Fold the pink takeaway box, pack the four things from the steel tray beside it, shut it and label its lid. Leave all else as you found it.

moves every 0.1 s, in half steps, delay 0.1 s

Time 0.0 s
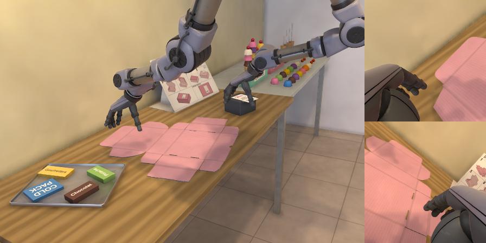C522 R550614577500600500415500553096t515488623i526605624m505606625r484606622l460602603e631540518 L439619542500600500585500447096t515512623i526395624m505394625r484394622l460398603e500539464

hold
R492488503500490500500
R478470505500476502500
R469456508500466502500
R465452509500462502500
R467452508500462502500
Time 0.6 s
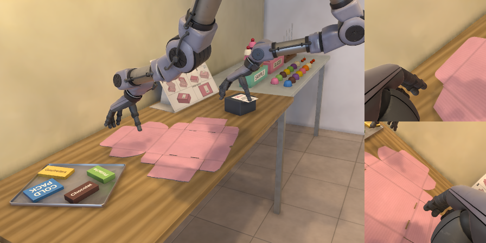C522 R545608578499600500407499538096t515488623i526605624m505606625r484606622l460602603e632539523 L439619542500600500585500447096t515512623i526395624m505394625r484394622l460398603e500539464

R467454508498462502500
R467452506498462502500
R467452508498462502500
R467452508500462502500
R467452508500462502500
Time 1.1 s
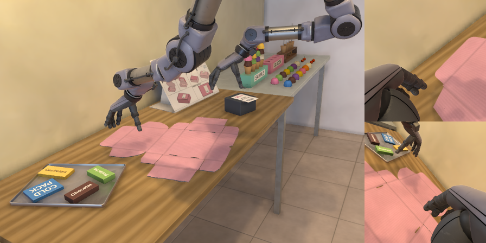C522 R537596580498600499400498504096t515488623i526605624m505606625r484606622l460602603e632536540 L439619542500600500585500447096t515512623i526395624m505394625r484394622l460398603e500539464

R467454506498464502500
R467454508498464502500
R465454511500464502500
R465452509500462502500
R467454506498462502500
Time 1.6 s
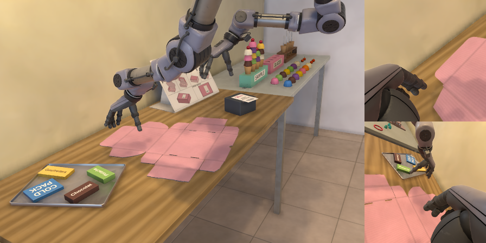C522 R528584582496600499404496472096t515488623i526605624m505606625r484606622l460602603e626533555 L439619542500600500585500447096t515512623i526395624m505394625r484394622l460398603e500539464

R467452508498462502500
R475466507498472502500
R486482504500486500500
hold
hold
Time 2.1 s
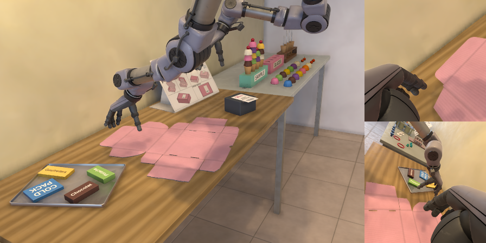C522 R522575583496600498414495450096t515488623i526605624m505606625r484606622l460602603e616533564 L439619542500600500585500447096t515512623i526395624m505394625r484394622l460398603e500539464

hold
L498500498
L493504491498500502500
L485508480497498508500
L475512465496496513500
L467516448492496519500
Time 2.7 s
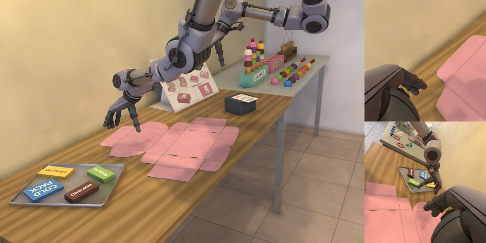C522 R522576583496600497413495450096t515488623i526605624m505606625r484606622l460602603e616533563 L437620540498600499585502447096t515512623i526395624m505394625r484394622l460398603e500539463

L455516433491496523500
L451518420490496530500
L444516408486498534500
L443510401485500538500
L441498405487504542500
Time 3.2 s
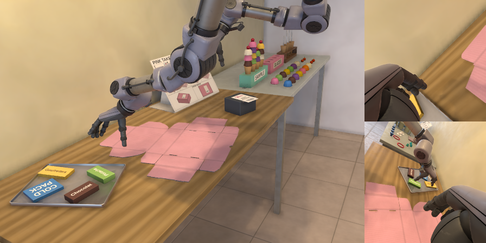C522 R522576583496600497413495450096t515488623i526605624m505606625r484606622l460602603e616533563 L425624521476597490585516449096t515512623i526395624m505394625r484394622l460398603e503544455

L444478429494512545500
L450454474502526548500
L463436523510542549500
L484430550512554545500
L510432561511562537500e515506490
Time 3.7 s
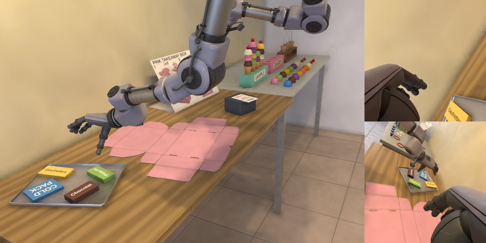C522 R522576583496600497413495450096t515488623i526605624m505606625r484606622l460602603e616533563 L410615509438578497562546436096t515512623i526395624m505394625r484394622l460398603e507549445

L529430565510566529500
L543422569511568521500
L553418566510570513500
L563426550502568504500
L568442529492564497500
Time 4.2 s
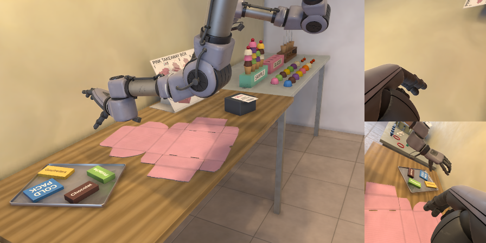C522 R522576583496600497413495450096t515488623i526605624m505606625r484606622l460602603e616533563 L418596528433560543506562422096t515512623i526395624m505394625r484394622l460398603e511550443

L572458509483560492500
L569474487474554489500
L562488468466546486500
L554496453459536483500
L546498438453528482500
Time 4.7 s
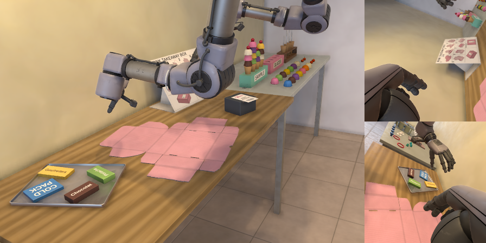C522 R522576583496600497413495450096t515488623i526605624m505606625r484606622l460602603e616533563 L437587529465574558469549419096t515512623i526395624m505394625r484394622l460398603e513550443

L537498427451518482500
L530496421451510482500
L526494418451504482500
L522490421454500484500
L519488425458496485500
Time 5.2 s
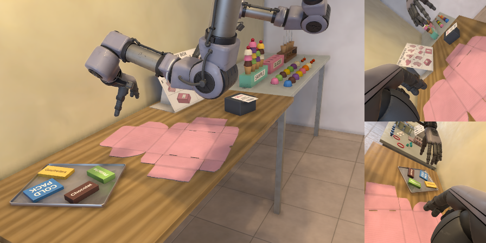C522 R522576583496600497413495450096t515488623i526605624m505606625r484606622l460602603e616533563 L447587509485595526462519409096t515512623i526395624m505394625r484394622l460398603e514550442

L516486433464494489500
L513486444470494490500
L510488454475494491500
L508490467481494494500
L505494479489496495500
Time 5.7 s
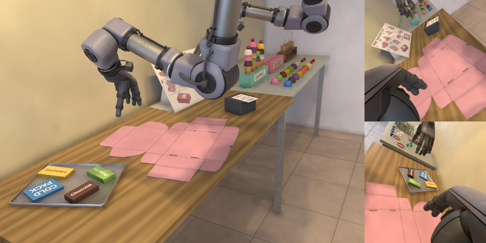C522 R522576583496600497413495450096t515488623i526605624m505606625r484606622l460602603e616533563 L452584492495600495468494406096t515512623i526395624m505394625r484394622l460398603e515550442

L503498492496498499500
L500500498
hold
hold
hold
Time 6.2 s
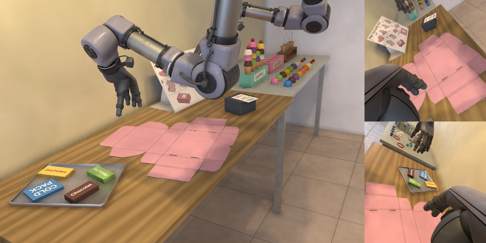C522 R522576583496600497413495450096t515488623i526605624m505606625r484606622l460602603e616533563 L452583489497599490470490405096t515512623i526395624m505394625r484394622l460398603e515550442

B498496500
B493487500
B487475500
B481463500
B475452501
B472445501
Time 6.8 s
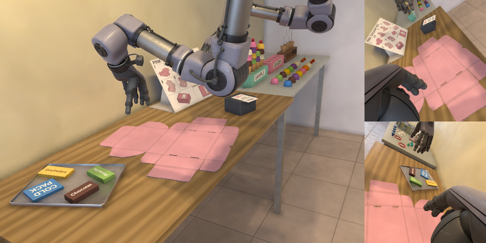C522 R530576588496600497413495450096t515488623i526605624m505606625r484606622l460602603e625534568 L461583493496599490470490405096t515512623i526395624m505394625r484394622l460398603e524550447

B471443501
R500500500 B471444500
B472448500
B476454500
B481463501
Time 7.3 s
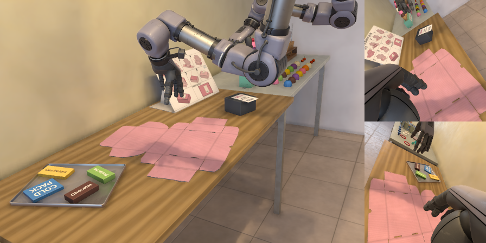C522 R558576604496600498413495450096t515488623i526605624m505606625r484606622l460602603e652533585 L488583510497599490470490405096t515512623i526395624m505394625r484394622l460398603e551550463

B488476501
B494489500
hold
hold
hold
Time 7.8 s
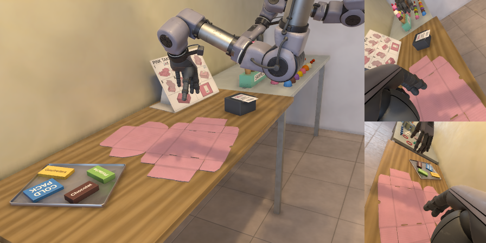C522 R569576611496600497414495450096t515488623i526605624m505606625r484606622l460602603e663533591 L499583516496599490470490405096t515512623i526395624m505394625r484394622l460398603e562550470

hold
hold
Lt501509496i501491496m500486496r499485494l499494496
Lt501514494i501493497m500483495r498484494l499495497
Li501493497m500484495r498484493l499495497
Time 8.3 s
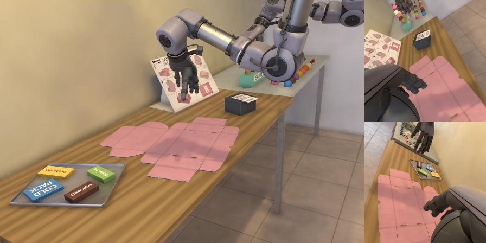C522 R568576610496600497414495450096t515488623i526605624m505606625r484606622l460602603e663533591 L499583516497599490470490405096t515517621i526391623m505386624r483386619l460396602e562550470

Li501493497m500484493r498485491l499495496
Li501493497m500485493r499486490l499495496
Li501494496m500488493r499486489l499495496
Li501494496m500491495r499490491
Li501492495m500493496l499495496
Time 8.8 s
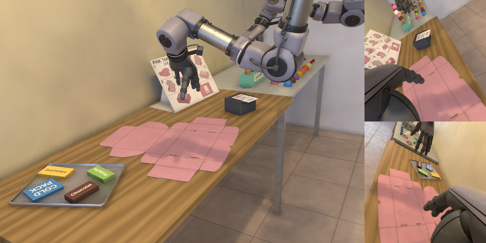C522 R569576610496600497414495450096t515488623i526605624m505606625r484606622l460602603e663533591 L499583516497599490470490405096t516526617i527382619m505363613r481362604l459390598e562550470

Li501489492r500498498l499496496
Li501489492m500495497l499496496
Li501490492m500495497l499496496
Li501489490m500496497
Rt512505501i501509496m500492500r501494500l501495503 Li501492492m500496497
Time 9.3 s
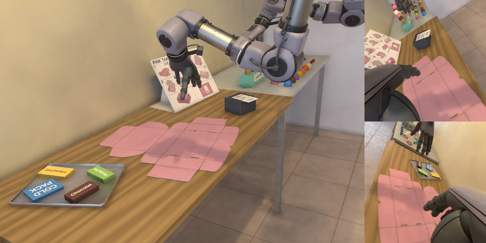C522 R569576610496600497414495450096t515488623i526605624m505606625r484606622l460602603e663533591 L499583516497599490470490405096t516526617i529367607m505353608r480359601l458387595e562550470

Rt519513501i501507497m500483501r501485502l502489505 Ll499496496
Rt519526502i501507497m500483501r502483502l503487506 Ll499496496
Rt509536501i501507497m500488502r502484501l503487505 Ll499496496
Rt502538496i501507497m500484498r501484500l503486503 Ll499496496
Rt500540490i501506497m500484498r501484499l503486503 Ll499496496
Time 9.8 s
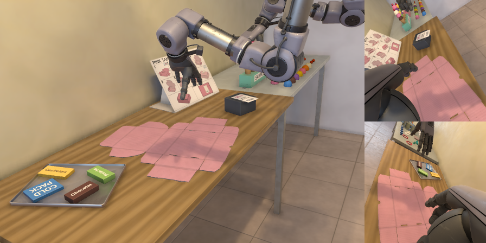C522 R569576610496600497414495450067t535519626i527614621m505587627r486586624l464586610e663533591 L499583516497599490470490405096t516526617i530360601m505350606r480359601l457383591e562550470

Rt500537484i501506496m500484496r501484498l503486502 Ll499496495
Rt499533481i501506496m500485495r501484497l503486500
Rt498528479i501506496m500485494r501485496l503486500
Rm500486494r501485495l503486499 Ll499497497
Ri501506496m500487493r501486494l503486497
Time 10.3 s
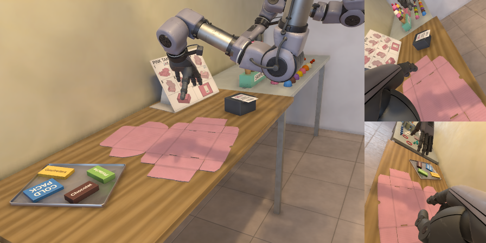C522 R569576610496600497414495450004t534572601i528621617m505561619r488561620l469564612e663533591 L499583516497599490470490405096t516526617i530360601m505350606r480359601l456380589e562550470

Ri501506496m500487492r501486493l503486497
Ri501506496m500488491r501487492l503487496 Ll500501501
Ri501506495m500489490r501488491l503487495
R500506500i501506496m500490490r501489490l502488494e500506500 L500506500e500506500
R500516500i501506495m500491489r501490490l502491495e500516500 L500516500l500501501e500516500
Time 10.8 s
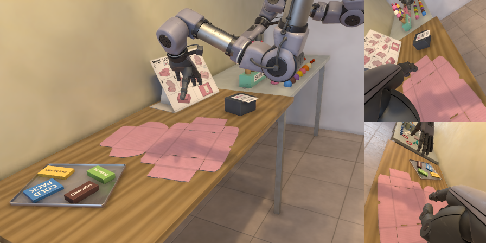C522 R569576610496600497414495450000t533578596i528627613m505542606r490539607l473541606e663533591 L499583516497599490470490405096t516526617i530360601m505350606r480359601l456379587e562550470

R500530500m500492489r501490489l501494496e500530500 L500530500e500530500
R500540500i501506494m500493488r501491489l501496496e500540500 L500540500e500540500
R500550500i501507493m500494488r500492488e499548496 L500548500e502546500
R500554500i501507493m500495489r500494490l500497497e497550494 L500554500e502546498
R500552500m500498492r500497492l501497496e497548494 L500552500e502544498
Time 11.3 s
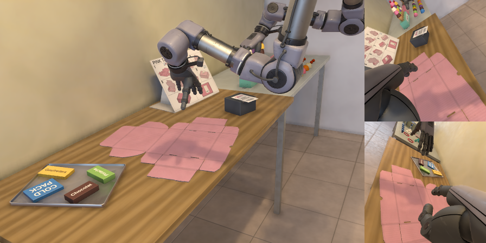C522 R569586610496600497414495450000t533578596i530638603m505529587r491524589l475533599e662541591 L499593516497599490470490405096t516526617i530360601m505350606r480359601l456380588e562558470

R500546500m500500493r500499494e500546498 L500548500e502544498
R500544500m500501495r500501495l500498497e500544500 L500544500e500544500
R500540500m500502495r500501495l500498496e500542502 L500542500e500544500
R500542500m500502496r500501496e500542500 L500540500e500542500
R500540500m500502496r500501495l500498496e500542502 L500540500e500542500
